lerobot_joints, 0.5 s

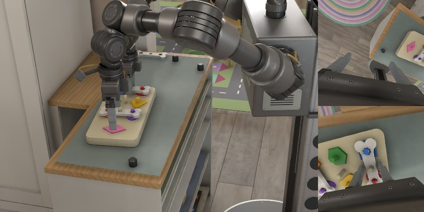R joints 108 22 -117 98 -68 14 -7, 543 -190 61, 0 0 -100, -15 -99 0, 42. L joints 137 31 -132 92 -75 38 141, 540 330 259, 0 0 -100, 0 -100 0, 110. Torso joints 638. Base. Camera 366 1593 1024, 3 -86 -51, -100 -2 -4
{"right_j1.pos": 108.2, "right_j2.pos": 22.2, "right_j3.pos": -117.4, "right_j4.pos": 97.9, "right_j5.pos": -67.6, "right_j6.pos": 13.9, "right_j7.pos": -6.9, "right_grip.pos": 38, "left_j1.pos": 137.1, "left_j2.pos": 31.0, "left_j3.pos": -132.5, "left_j4.pos": 92.0, "left_j5.pos": -75.0, "left_j6.pos": 38.4, "left_j7.pos": 141.1, "left_grip.pos": 100, "t1.pos": 638.5, "forward.pos": 0.0, "left.pos": 0.0, "turn_left.pos": 0.0}

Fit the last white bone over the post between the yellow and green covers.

{"right_j1.pos": 116.1, "right_j2.pos": 31.6, "right_j3.pos": -118.3, "right_j4.pos": 104.5, "right_j5.pos": -70.7, "right_j6.pos": 16.1, "right_j7.pos": -9.6, "right_grip.pos": 38, "left_j1.pos": 137.1, "left_j2.pos": 30.9, "left_j3.pos": -132.4, "left_j4.pos": 92.0, "left_j5.pos": -75.0, "left_j6.pos": 38.5, "left_j7.pos": 141.1, "left_grip.pos": 100, "t1.pos": 638.6, "forward.pos": 0.0, "left.pos": 0.0, "turn_left.pos": 0.0}
